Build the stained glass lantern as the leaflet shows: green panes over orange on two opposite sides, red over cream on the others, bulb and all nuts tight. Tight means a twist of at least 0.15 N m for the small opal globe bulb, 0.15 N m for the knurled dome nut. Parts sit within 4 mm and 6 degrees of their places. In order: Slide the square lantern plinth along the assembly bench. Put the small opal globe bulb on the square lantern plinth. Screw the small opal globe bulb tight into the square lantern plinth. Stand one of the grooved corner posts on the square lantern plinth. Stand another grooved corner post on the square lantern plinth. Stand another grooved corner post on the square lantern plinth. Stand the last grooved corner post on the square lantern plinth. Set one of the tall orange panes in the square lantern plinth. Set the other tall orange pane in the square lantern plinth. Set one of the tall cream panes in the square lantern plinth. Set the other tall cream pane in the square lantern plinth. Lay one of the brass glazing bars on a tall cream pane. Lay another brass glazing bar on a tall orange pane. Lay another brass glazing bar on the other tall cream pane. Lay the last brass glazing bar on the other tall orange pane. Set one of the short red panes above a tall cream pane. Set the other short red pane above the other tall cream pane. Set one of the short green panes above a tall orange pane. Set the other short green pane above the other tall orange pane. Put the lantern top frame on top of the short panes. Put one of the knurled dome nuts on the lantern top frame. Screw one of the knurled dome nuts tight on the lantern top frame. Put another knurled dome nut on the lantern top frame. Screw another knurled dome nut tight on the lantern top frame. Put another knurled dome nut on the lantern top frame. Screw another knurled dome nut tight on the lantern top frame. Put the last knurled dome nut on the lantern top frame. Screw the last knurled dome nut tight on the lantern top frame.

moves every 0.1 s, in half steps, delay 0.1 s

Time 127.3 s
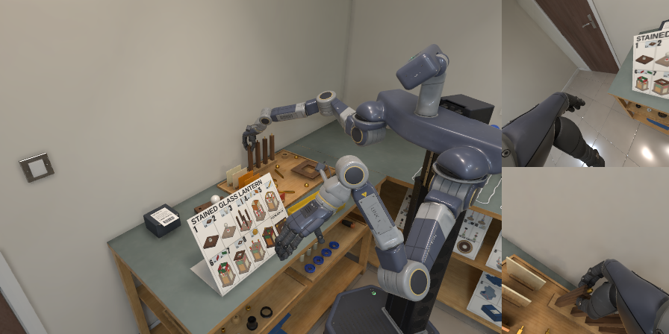C529 R489697648500600501428500570015t515531624i524561626m507562625r490540561l479540555e583625611 L524650410500600500597500526096t515512623i521394624m504394625r487393622l472396602e586662390

Rl500500498
R503494498r500501497l500500498
R503476498
R502454499t502514496r500501498l500501498
R502436496
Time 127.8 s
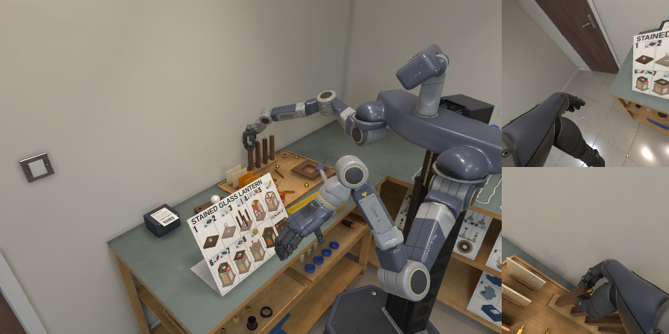C529 R489695648500600501428499570015t515531624i524561626m506562625r490541558l479540553e583624611 L524650410500600500597500526096t515512623i521394624m504394625r487393622l472396602e586662390

R500426490e501460494
R491422470m500494498r500501499l500501499
R479424444499502498500
R466430419499504498500e476480487
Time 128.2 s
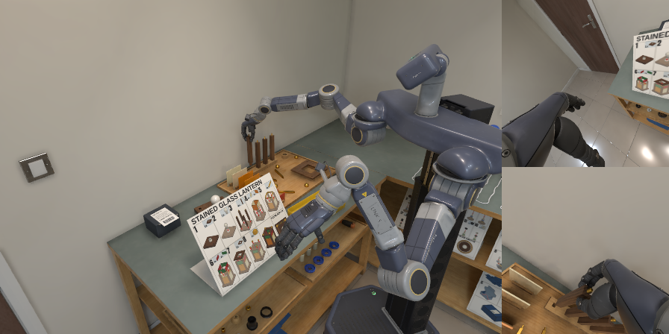C529 R488682647500600501428499570015t515531624i524561626m506562625r490541557l478541551e584616610 L524650410500600500597500526096t515512623i521394624m504394625r487393622l472396602e586662390

R458438400500504500500r499502499e468498488
R454450391500506500500e457506484
R454456388500506500500e446512479
R454464384500504500500e436520474
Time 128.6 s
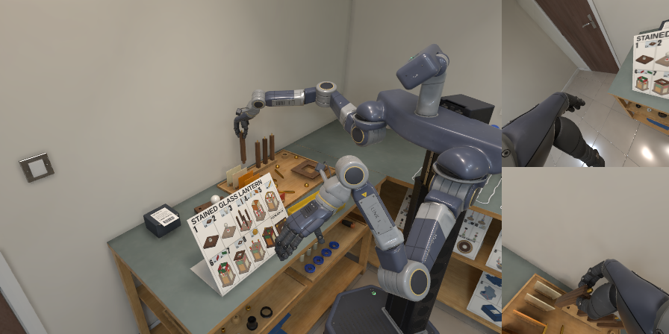C529 R479667625500600500431500572015t515531624i524561626m507562625r490543556l478541551e577613607 L524650410500600500597500526096t515512623i521394624m504394625r487393622l472396602e586662390

R453472382500504500500e430520466
R450480382500506500500e422518454
R450486382500506500500e421522445
R451494380499504498500e418522435
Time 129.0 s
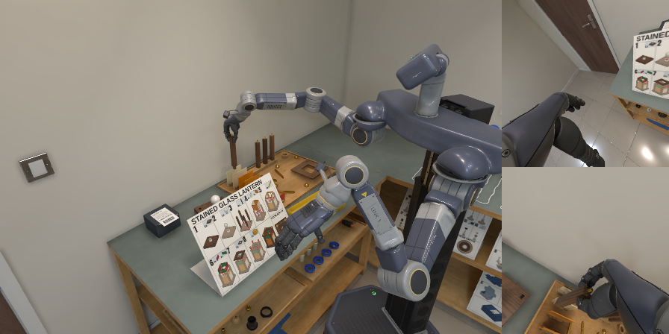C529 R470661602500600500433499575015t515531624i524561626m507562625r490543556l478541550e563617600 L524650410500600500597500526096t515512623i521394624m504394625r487393622l472396602e586662390

R451502380499504498500e421512424
R451512380500506500500e426504415
R453522382501506502500
R455534385
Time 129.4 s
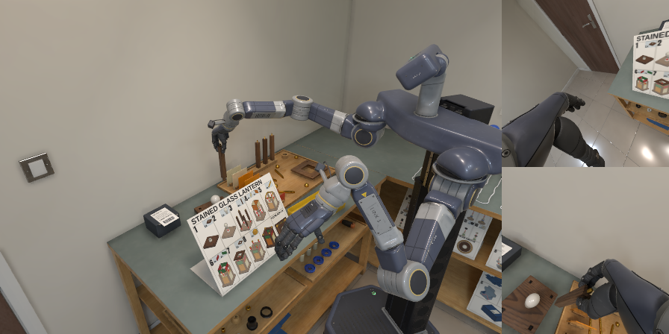C529 R457661572501600500437500578015t515531624i524561626m507562625r490543556l478541550e546620584 L524650410500600500597500526096t515512623i521394624m504394625r487393622l472396602e586662390

R456550394500504500500
R462568410
R472580427499504503500
R484580453e481538445
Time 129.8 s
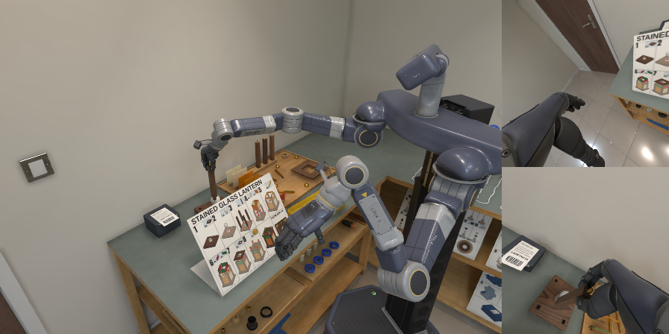C529 R448673549501600500439501580015t515531624i524561626m507562625r490543556l478541550e535626562 L524650409500600500597500526096t515512623i521394624m504394625r487393622l472396602e586662390

R493572476e488532462
R499550491
R503532498500500500500
R503512501
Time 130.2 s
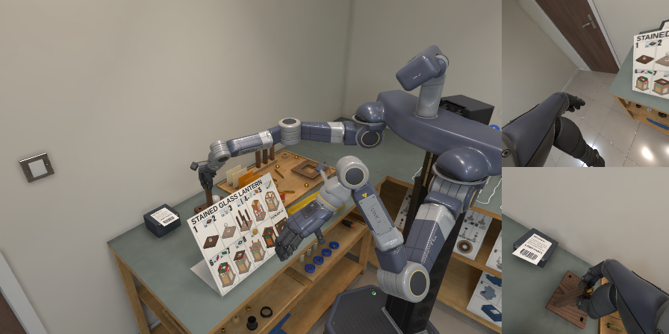C529 R445689542500600500441500580015t515531624i524561626m507562625r490543556l478541550e533633554 L524650409500600500597500526096t515512623i521394624m504394625r487393622l472396602e586662390

hold
hold
hold
hold
R504498502
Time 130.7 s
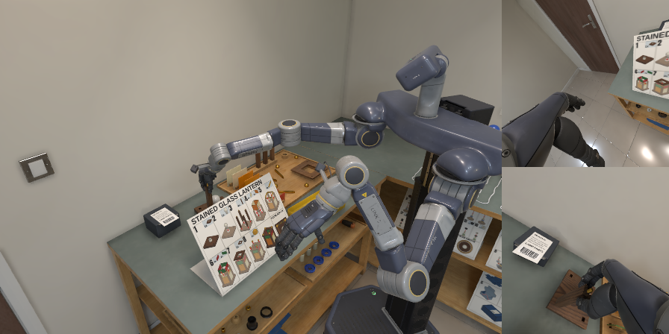C529 R445690542500600500441500580015t515531624i524561626m507562625r490543556l478541550e533634554 L524650409500600500597500526096t515512623i521394624m504394625r487393622l472396602e586662390

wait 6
R504500502t503514495
R505502504500504500500
R503506505
R502508503500504500500
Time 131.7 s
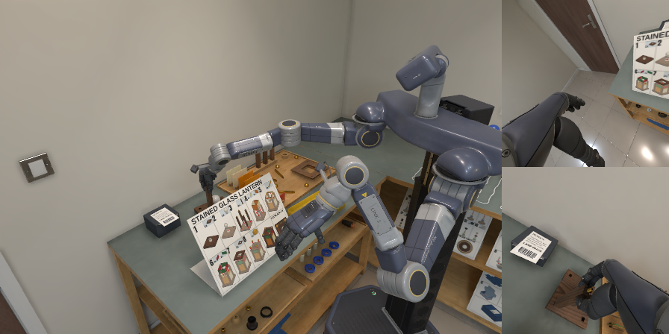C529 R445691542500600500442500581015t516531624i524561626m507562625r490543556l478541550e533635554 L524650409500600500597500526096t515512623i521394624m504394625r487393622l472396602e586662390

R504508502
R506506501
R504506502
R503508501
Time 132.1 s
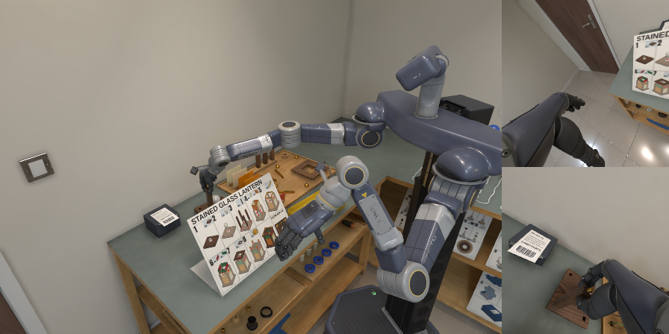C529 R445693543500600500443500582015t516531624i524561626m507562625r490543556l478541550e533636553 L524650409500600500597500526096t515512623i521394624m504394625r487393622l472396602e586662390

R503512498
R503498501
Rt501513496i498492497
R502496503
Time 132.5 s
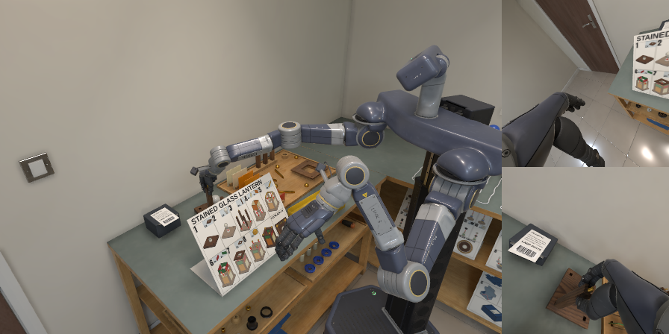C529 R445693543500600500443500582015t517532624i524562626m507562625r490543556l478541550e533636553 L524650409500600500597500526096t515512623i521394624m504394625r487393622l472396602e586662390

hold
hold
hold
R506490501
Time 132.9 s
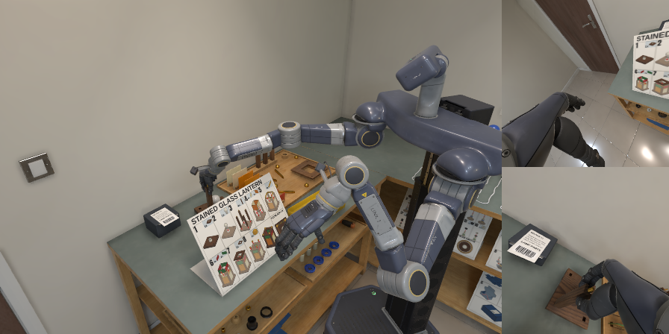C529 R445693543500600500443500582015t517532624i523562626m506562625r490543556l478541550e533636553 L525650409500600500597500526096t515512623i521394624m504394625r487393622l472396602e586662390

R504482499t500513496
hold
hold
R503496501
